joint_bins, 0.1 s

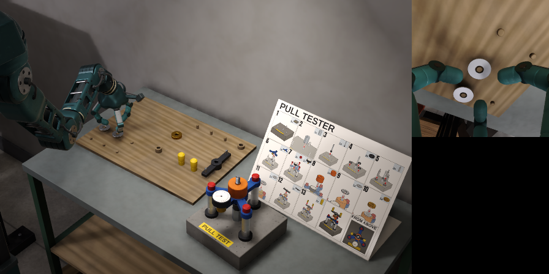R joints -24 27 76 -17 -67 -153, 560 183 58, 0 0 -100, -100 2 0, 48, tips 0 -33 137, 28 16 136, -28 16 136. Torso joints 798. Base. Camera -565 -1063 1271, 63 49 -61, 61 -79 -1

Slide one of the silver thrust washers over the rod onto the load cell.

128 128 126 128 130 128 84 128 128 128 128 128 128 128 128 128 128 128 128 128
